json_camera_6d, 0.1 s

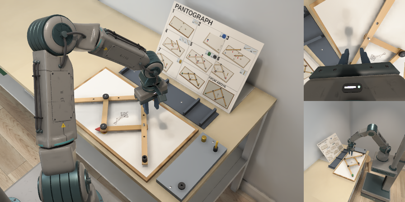R -2 26 1266, 2 65 76, -85 41 -32, 34. Camera 1853, -2 -65 -76
{"arm": {"position": [-0.002, 0.026, 1.266], "rotation": [0.519, 0.645, -0.561, -0.855, 0.406, -0.324], "gripper": 0.034}}

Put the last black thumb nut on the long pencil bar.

{"arm": {"position": [0.016, 0.068, 1.228], "rotation": [0.740, 0.503, -0.447, -0.673, 0.569, -0.473], "gripper": 0.037}}
